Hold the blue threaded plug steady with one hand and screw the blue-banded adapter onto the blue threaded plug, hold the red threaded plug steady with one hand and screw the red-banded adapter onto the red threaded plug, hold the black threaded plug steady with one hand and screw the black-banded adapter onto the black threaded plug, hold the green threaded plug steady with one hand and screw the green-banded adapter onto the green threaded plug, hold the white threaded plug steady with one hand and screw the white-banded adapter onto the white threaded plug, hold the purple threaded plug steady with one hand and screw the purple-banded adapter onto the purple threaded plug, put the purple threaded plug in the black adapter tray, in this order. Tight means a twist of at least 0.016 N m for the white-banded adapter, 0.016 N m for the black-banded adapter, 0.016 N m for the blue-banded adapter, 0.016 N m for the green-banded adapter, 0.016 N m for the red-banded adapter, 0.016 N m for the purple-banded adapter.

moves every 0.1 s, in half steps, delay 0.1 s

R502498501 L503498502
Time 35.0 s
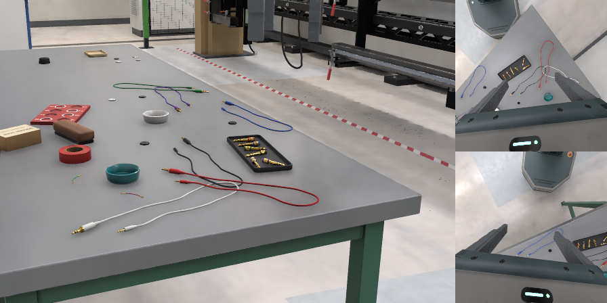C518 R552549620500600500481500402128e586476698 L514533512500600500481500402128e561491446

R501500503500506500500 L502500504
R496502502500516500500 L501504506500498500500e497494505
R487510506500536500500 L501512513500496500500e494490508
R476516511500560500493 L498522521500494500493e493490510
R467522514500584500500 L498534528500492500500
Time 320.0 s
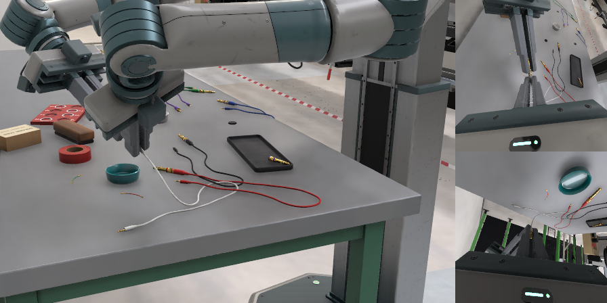C518 R461566477566558451567486573008e450520589 L465571474489570570575459553008e552519460

R504496505592582429500
R504496505592582429500
R502496504587578433500
R501496506564556451500
hold
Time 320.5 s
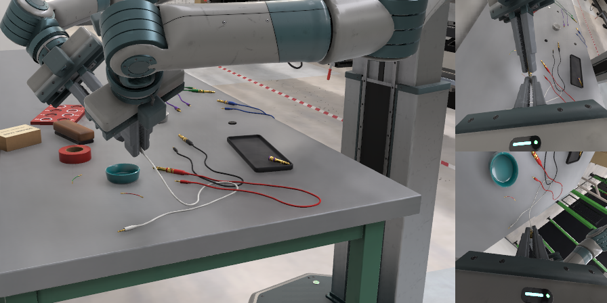C518 R461566477566558451565424498008e449517588 L465571474489571570574459553008e552519460

hold
R502496504501502498500
hold
hold
R502496504470474523506
R502496504439446546500
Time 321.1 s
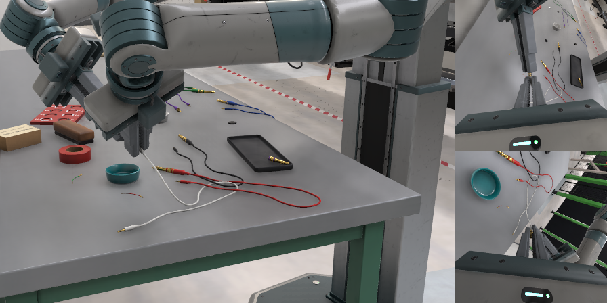C518 R461566477566558452559421486008e449517588 L465571474489571570574459553008e552519460

R502496504415424564500
R503500507409418569500
R503500507408418571500
R503500507408418571500
R502496504406418570500
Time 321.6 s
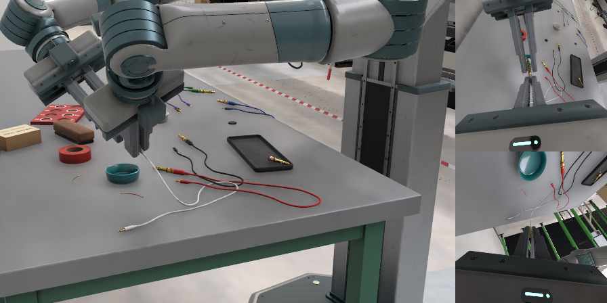C518 R461566477566558452573467560014e450520588 L465571474489571570574459553008e552519460

R502496504406418570500
R502498504405418571500
R501498506406418572500
R501498506406418572500
R502496504408418571500
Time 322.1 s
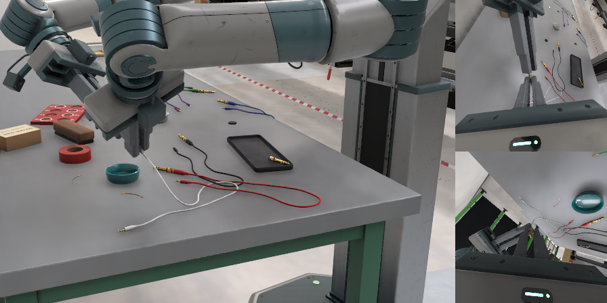C518 R461566477566558452528541587014e450522588 L465571474489571570574459553008e552519460

R502498504406418570500
R503498502406418570500
R502498504406418570500
R502496504406418572500
R501496506406418572500
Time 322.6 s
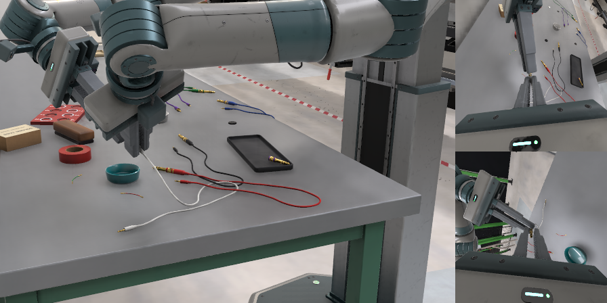C518 R461566477566558452448581526014e451525588 L465571474489571570574459553008e552519460

R501498506406416572500
R501498506408416571500
R502498504408416571500
R502498504406418570500
R502498504406418570500
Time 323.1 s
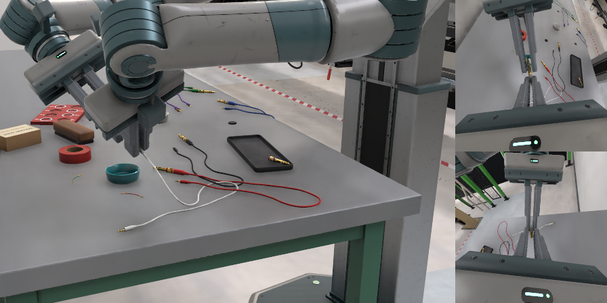C518 R461566477566558452425541448014e452526588 L465571474489571570574459553008e552519460

R502496504406418570500
R502496504413422567500
R502496504436444549500
hold
hold
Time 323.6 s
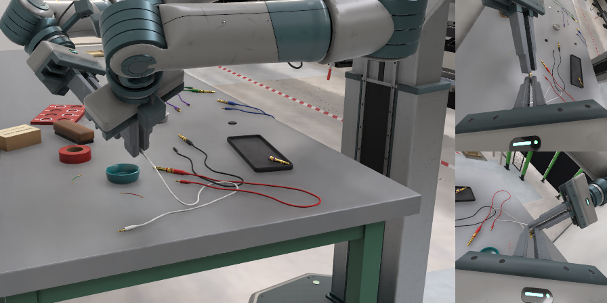C518 R461566477566558451467464413014e453528587 L465571474489571570574459553008e552519460

hold
hold
R502498504500500500494
hold
hold
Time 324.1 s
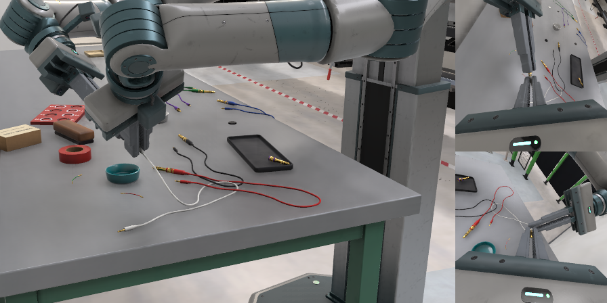C518 R461566477566558451472459413008e453528588 L465571474489571570574459553008e552519460

hold
R504498505505504496500
R504498505530526477500
R504498505559552455500
R502496504581572439500
R502496504590580433500
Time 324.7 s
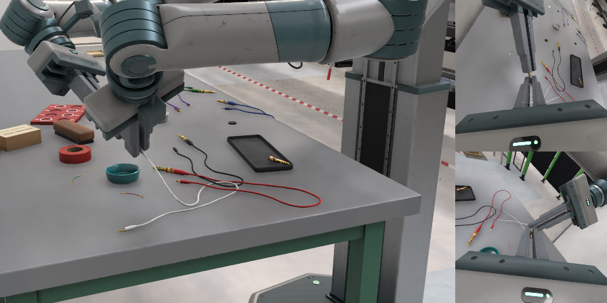C518 R461566477566558451452482414009e453528588 L465571474490571570574459553008e552519460

R502496504592582429500
R502498504592582429500
R502498504592582429500
R504498505592582429500
R504496505594584430500
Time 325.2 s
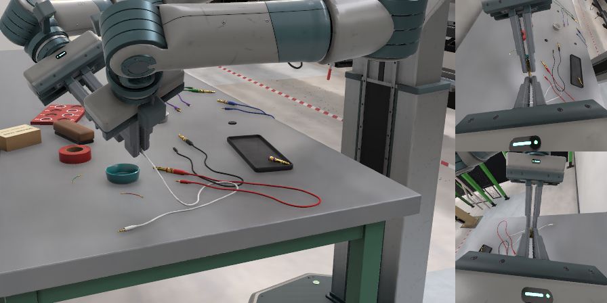C518 R461566477566558452425553461009e452526587 L465571474489571570574459553008e552519460

R503496507594584430500
R503496507592582429500
R504498505592582429500
R504498505592582429500
R502496504594582428500
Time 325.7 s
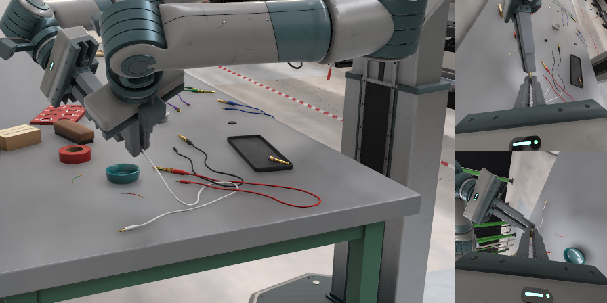C518 R461566477566558451472578555009e451524588 L465571475490571570575459553008e552519460

R504496505592582429500
R504496505592582429500
R504496505594582430500
R504496505595582429500
R502496504594582428500
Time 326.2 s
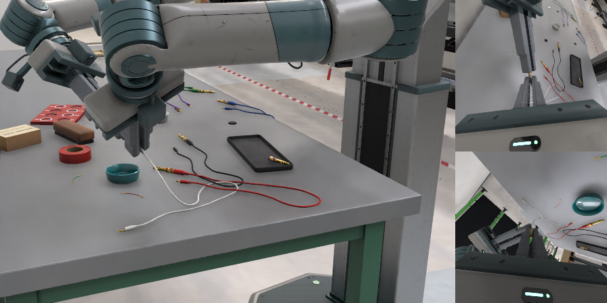C518 R461566477566558451540528587009e450522588 L465571474489571570575459553008e552519460

R502496504592582429500e505480489
R502498504592582429497
R501498506594582430500
R503498507594584430500
R503498507590578433500
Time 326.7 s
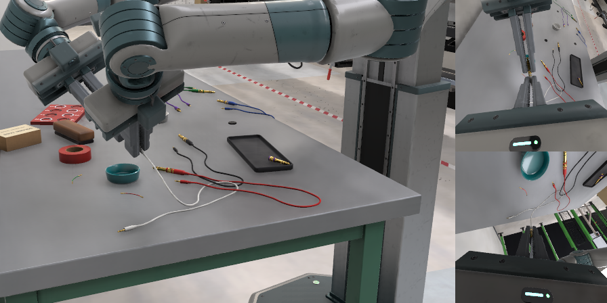C518 R461566477566558452575442532008e450518588 L465571475490570570574459552008e551519460

R504498505564556451500
hold
R502496504
hold
R502496504500502500500
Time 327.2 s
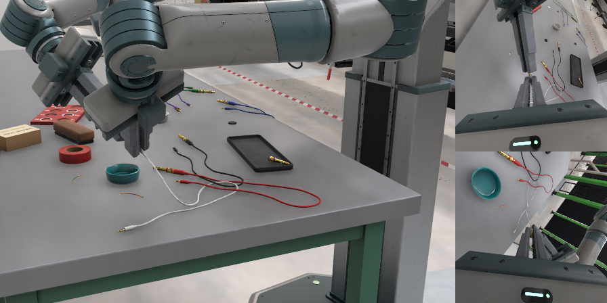C518 R461566477566558452559421486008e450517588 L465571474490571570574459553008e552519460

hold
hold
hold
R504498505500500500512
hold
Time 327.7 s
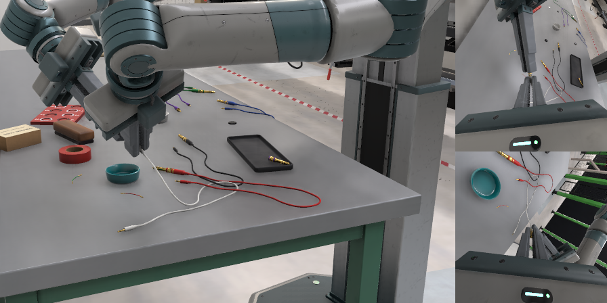C518 R461566477565558451559421485008e449516589 L465571474489571570574459553008e552519460

hold
hold
R497494508
R493490510
R483482518
R473472530
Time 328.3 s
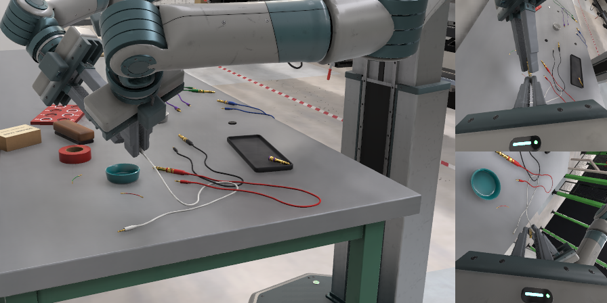C518 R461566477566558451559421485020e449516589 L465571474489571570574459553008e552519460

R463466545 L501498503498496496500
R456466562499498502500 L498500499494492491500
R458472575492490509500 L493504493489480481500
R463480586484480521500 L487508487483466467500
R468488592474466536500 L483514479477448456500
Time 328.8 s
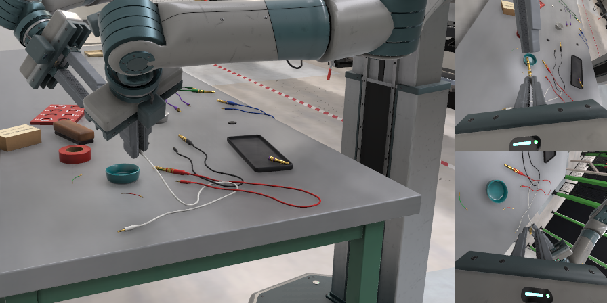C518 R452560487565559452562422489020e440512601 L464571473490574567568456559008e551517460

R474498593462452549500 L480520472469434449500
R480504595455438561500 L476522467464424445500
R485510595451428566500 L476524467462418449500
R486512597452422569500 L476524467462414453500
R488516595455418568500 L476526467460412459500
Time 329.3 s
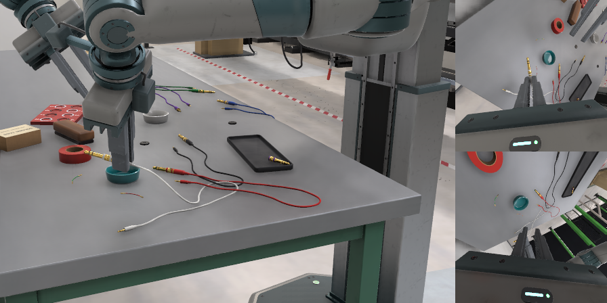C518 R447560504559568456581449530020e433510616 L460576468493588547519455587008e547511461

R490518594457416565500 L478528468459410464500
R492520595458412563500 L478528468459408471500
R492520595462410561500 L478532471461410476500
R492520595466408559500 L480532472463416483500
R493518594467406557500 L484536477469430489500
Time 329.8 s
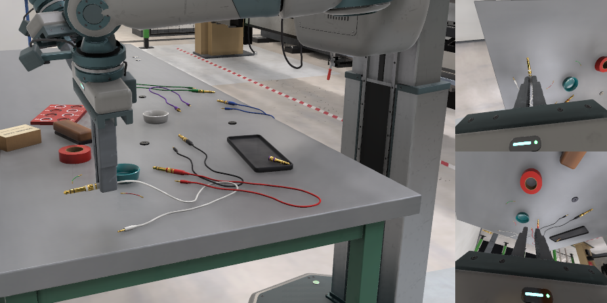C518 R444564524548581465556504583020e428508632 L455582460497599517451484586008e541505465

R490520594471402555500 L487540480477450495500
R491520593473400552500 L491540484485470497500
R491520593477398549500 L497540491
R494520589479402546500 L499534497
R494518582485408541500 L500526500
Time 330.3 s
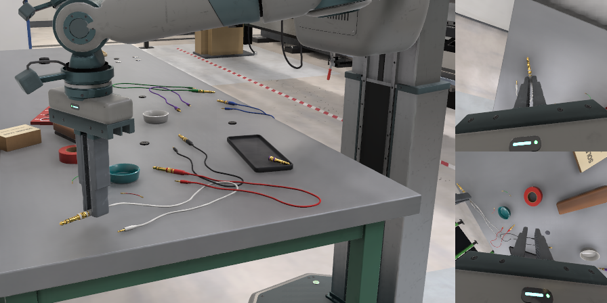C518 R441569545533591476474534590020e426508648 L452592456500600500423500564008e535508469

R495514569488424533500 L501514503499500502500
R497508548495444523500 L502504501
R499504531496466514500
hold
hold
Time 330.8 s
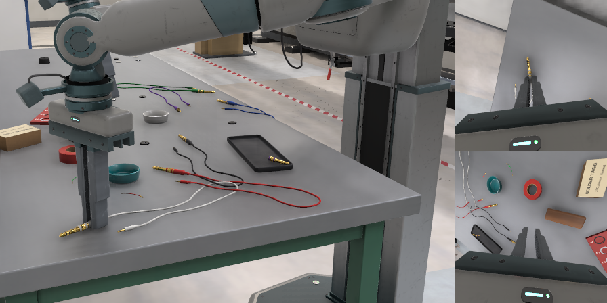C518 R440572557524595482431530566020e426508655 L452595456500600499423500564008e535509469

hold
hold
R502498501
hold
R501498498 L504498501
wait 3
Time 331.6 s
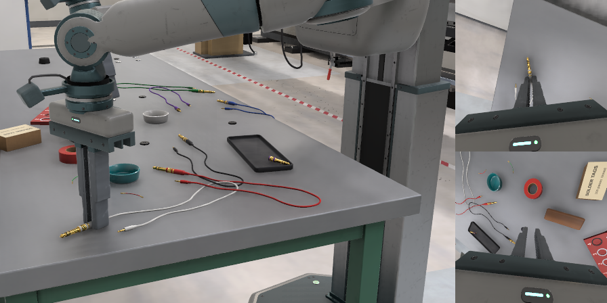C518 R440572557524595482430530565020e426508654 L452595456500600500423500564008e535509469

hold
R502500508499492504500 L502496501500500500514
R501504517499480509500 L502494501500500500512
R497508537497458515500 L502484501
R495510554496436521500 L507470504
R495514573497414527500e502496537 L523446513500502500500
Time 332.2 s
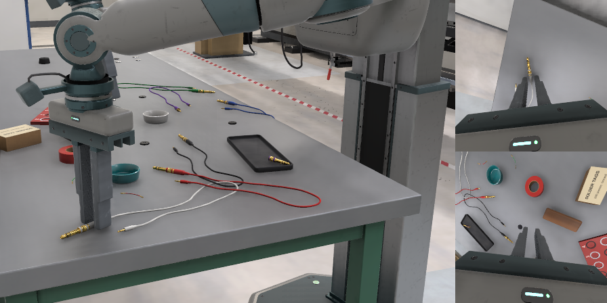C518 R439573561521597485417526549020e426508657 L452593456500600500423500564020e536508469

R494516585498402532500e503494543 L544430527500506500500
R494518589501394532500e503492545 L577432546500518500500e571448451
R494518589503394528500e504494548 L603446561500534500500e590450444
R492518584506400523500e505496539 L624466573501556498500
R494516575508410520500e505492537 L634480579501576498497
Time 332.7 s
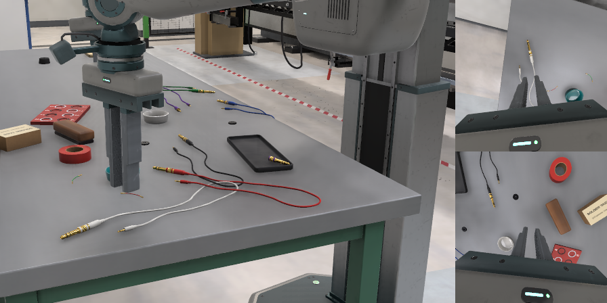C518 R437577579507600495402505479020e427506668 L467581465499600499435500576020e552497459

R495512559509428516500e503494524 L638490582502592497500
R497506541507450512500 L639494583502600497500
R500502522504472505500 L639496583502602497500
R501500510 L638498584502602497500
L628498578502596497500
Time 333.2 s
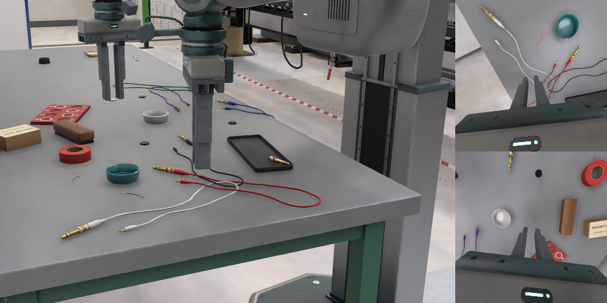C518 R436579587500600500416500446020e427505672 L492580481499600499491501600017e569495452

L614498571502586497500e563496484
L589496554502566497500
L563498539502546497500
L536498522501526498500
L517500511
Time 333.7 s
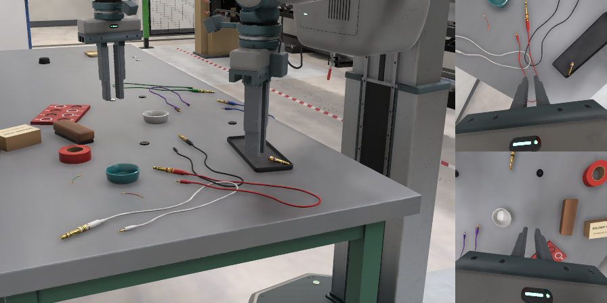C518 R436579588500600500416500446020e427505672 L512579493499600500542501591017e582495449

hold
hold
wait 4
L500500500
hold
hold
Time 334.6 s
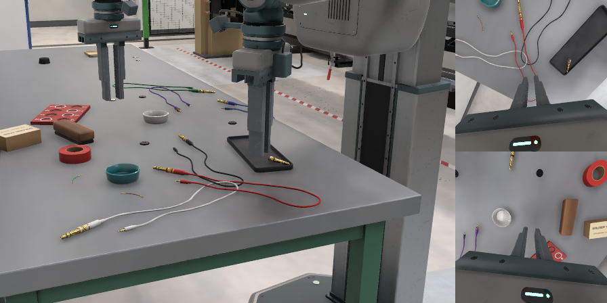C518 R436579588500600500416500446020e427505672 L513579494500600500544500590017e583495449

hold
hold
B493501495
B479503485
B463506474
B450508466
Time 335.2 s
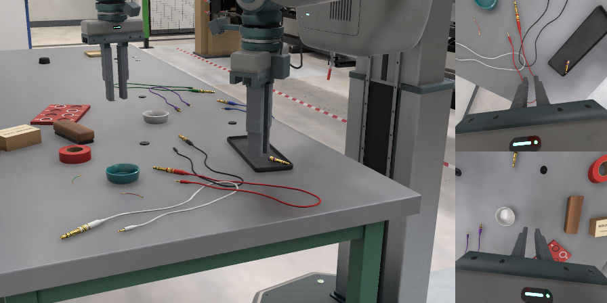C518 R441580596501600500414501449020e436505681 L514580499500600500548500588017e584495452

L510492507 B443510461
B443510460
B449509464
B459507471
B474504481
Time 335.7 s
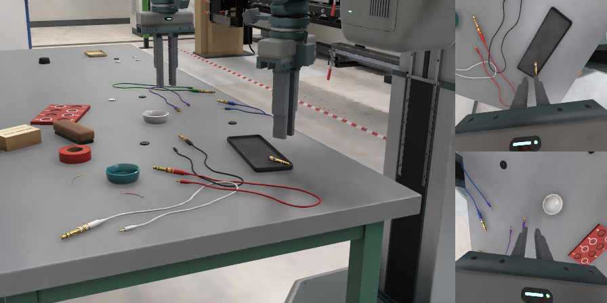C518 R466579625500600500408500460020e471506709 L527579519500600500558500581017e588495463

hold
hold
hold
hold
hold
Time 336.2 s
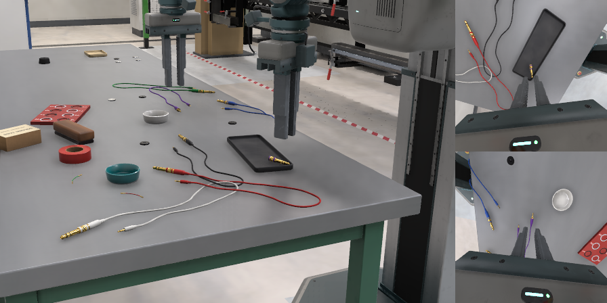C518 R467580627501600500408501462020e475506712 L526580521500600500560500580017e588495464

hold
hold
hold
hold
hold
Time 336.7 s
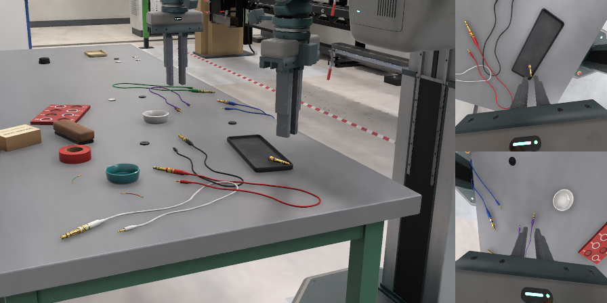C518 R468579627500600500408500462020e475506712 L527580521500600500560500580017e588495464

hold
L499500504500500500494
L496506507500500500491
L488514514
L484522521500502500495
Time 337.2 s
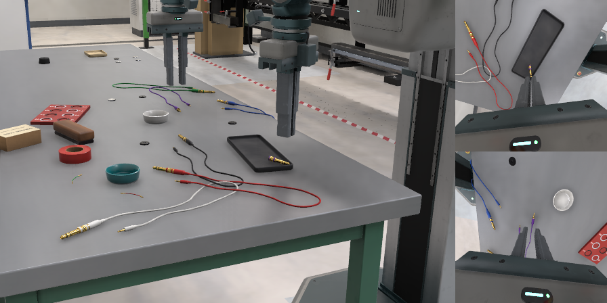C518 R468579627500600500408500462020e475505712 L526580522500600500560500580005e587495464

L482532524
L482540524
L485544519500502500500
L491542513
L496534507
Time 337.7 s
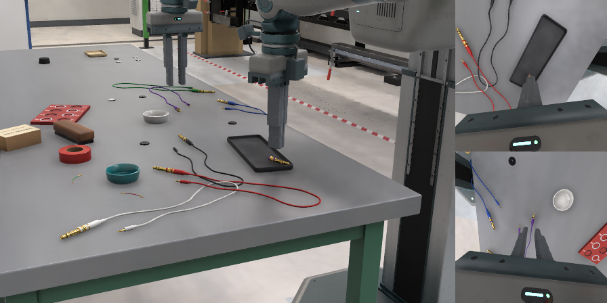C518 R468579627500600500408500462020e475505712 L523588526500600500561500580000e581499467

L501524503501502503500
L499510497
L497504493
L492500487500500500500
L488500482
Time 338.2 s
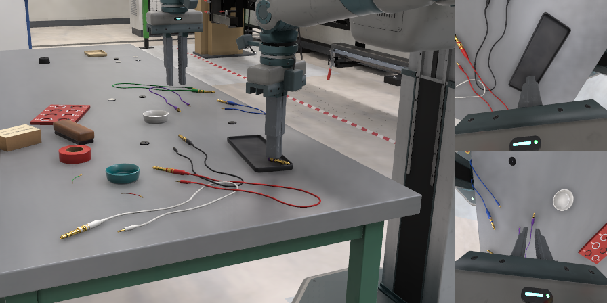C518 R468579627500600500408500462020e475505712 L521592525500600500562500579000e580502467

L488500482
L490500486
L496496492
L499492497
L500484500
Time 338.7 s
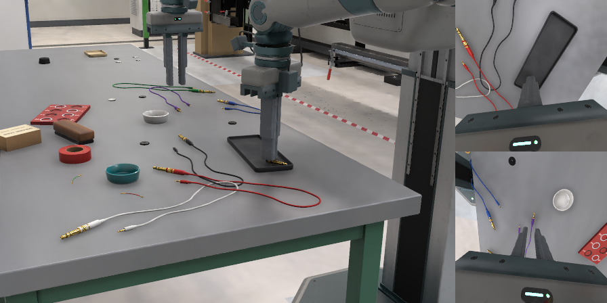C518 R468579627500600500408500462020e475506712 L519592523500600500561500579000e580502467

L503478499500500500514e500482500
L511478498500500500513
L520484492500500500515
L527490489
L528494487
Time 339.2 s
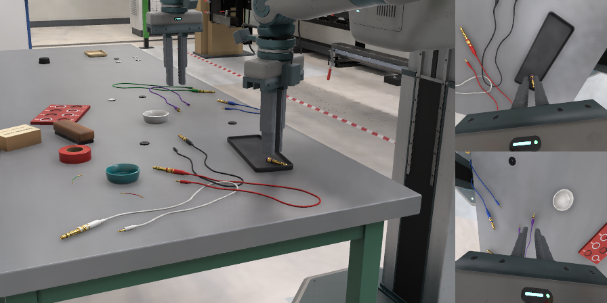C518 R468579627500600500408500462020e475505712 L522588522500600500561500579015e583499466

L520496492
hold
hold
hold
hold
hold
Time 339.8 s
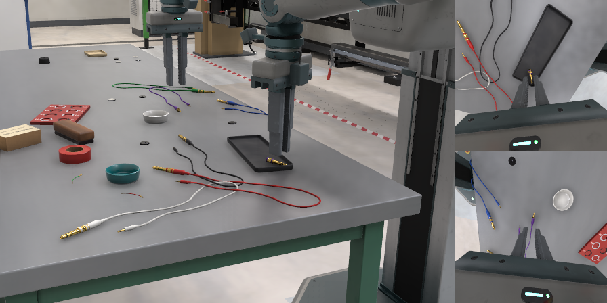C518 R468579627500600500408500462020e475505712 L524588521500600500561500579015e585499465

hold
L501498503500500500494
L497498508500500500491
L491500513
L487504520500500500495
L487512520
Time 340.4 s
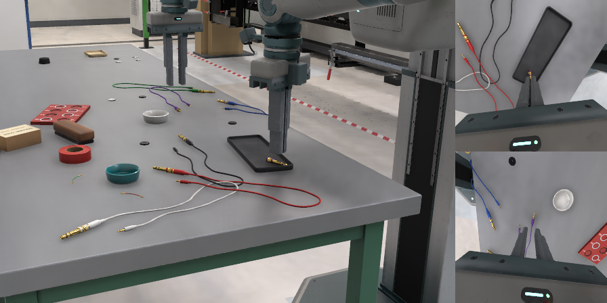C518 R468579627500600500408500462020e475505712 L523588522500600500561500579000e583499466

L489520517
L494520508
L498514503
L498508499499500502500
L498502496
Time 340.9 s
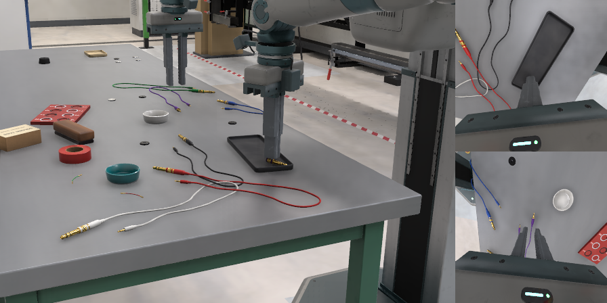C518 R468579627500600500408500462020e475505712 L521592524500600500561500579000e580501467

L494500491
L492500487
L492500487
L493500488
L497496493
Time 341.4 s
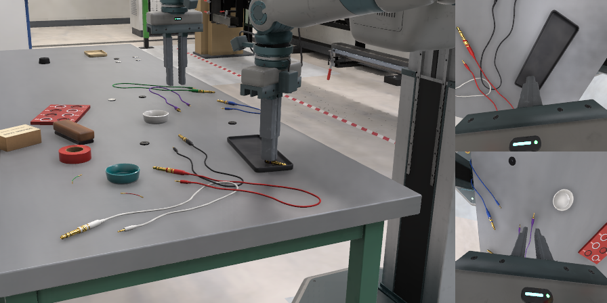C518 R468579627500600500408500462020e475505712 L519592522500600500561500579000e580502467

L499494497
L502484501
L503478499500500500514
L509478497500500500513
L518484491
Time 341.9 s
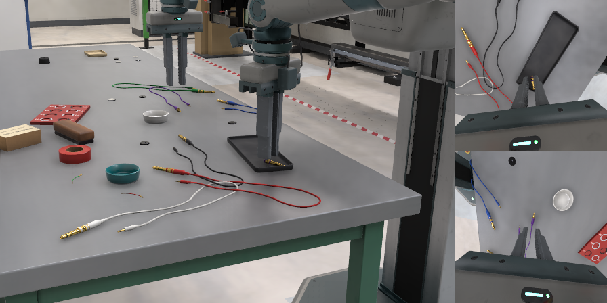C518 R468579627500600500408500462020e475505712 L519589521500600500561500579013e581500467

L525490488
L528492487
L520494492
hold
L506498499500500500503
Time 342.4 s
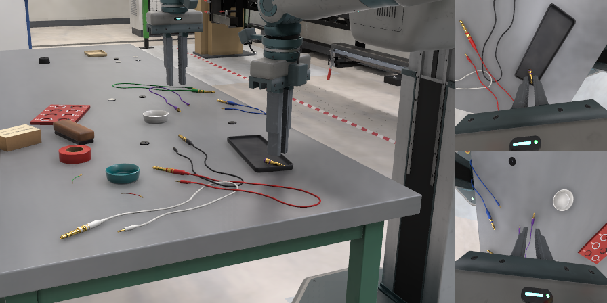C518 R468579627500600500408500462020e475505712 L523588519500600500561500579013e585500465

hold
hold
L502498501
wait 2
L498498503498500499493
L494500506498500499490
L486502510
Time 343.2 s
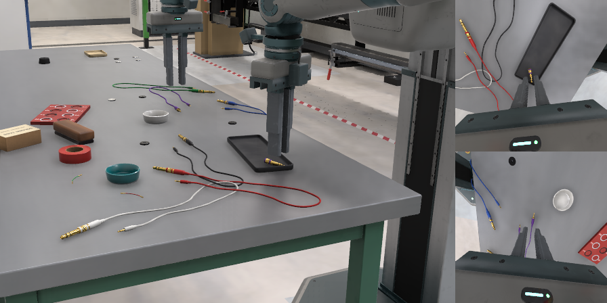C518 R468579627500600500408500462020e475505712 L523588519500600500561500579016e585500465

L481506514500502500484
L480512516e470504513
L484520513e473504511
L493520507e483508508
L498514503
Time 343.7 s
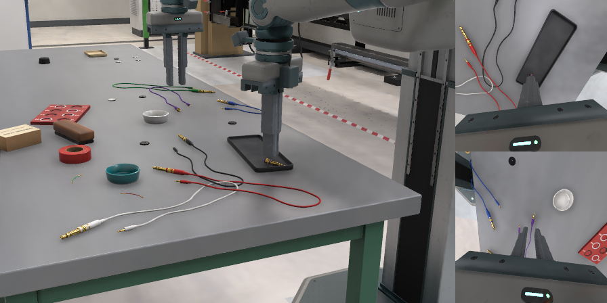C518 R468579627500600500408500462020e475505712 L519590522500600500562500578000e580500467

L503508502
L504502505
L507500507
L509500511
L509502511
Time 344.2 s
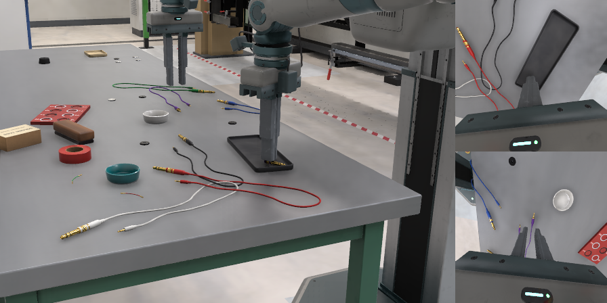C518 R468579627500600500408500462020e475505712 L519592522500600500562500578000e580501467

L508500510
L506498506
L503494502
L502484501
L504478501500500500514
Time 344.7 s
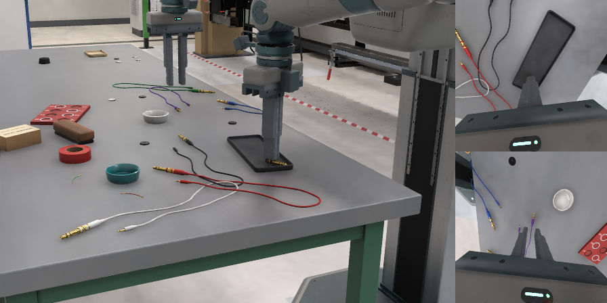C518 R468579627500600500408500462020e475505712 L520592524500600500562500578000e580501467

L509478494500500500513
L516484487500500500515
L519490482
L520492480
L516494487
